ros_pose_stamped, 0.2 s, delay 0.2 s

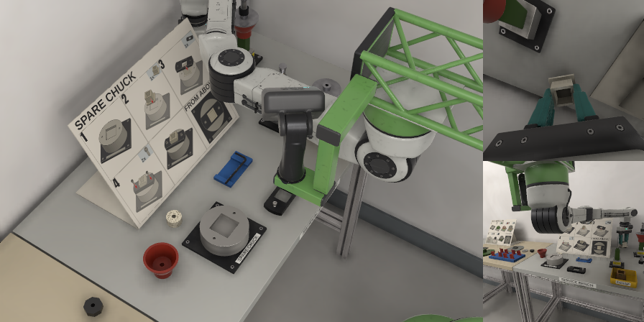R 959 -250 68, 0 0 -100, -58 81 0, 35. Base. Camera 121 883 1320, 33 -54 -77, -85 -53 0
pose: {position: {x: 0.9586, y: -0.2496, z: 0.0684}, orientation: {x: 0.306, y: -0.952, z: -0.001, w: 0.001}}
gripper: {position: 0.0352}
base: {forward: 0.0000, left: 0.0000, turn_left: 0.000}

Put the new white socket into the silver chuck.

pose: {position: {x: 0.9104, y: -0.2484, z: 0.1375}, orientation: {x: 0.298, y: -0.955, z: -0.001, w: 0.000}}
gripper: {position: 0.0256}
base: {forward: 0.0002, left: -0.0002, turn_left: 0.000}
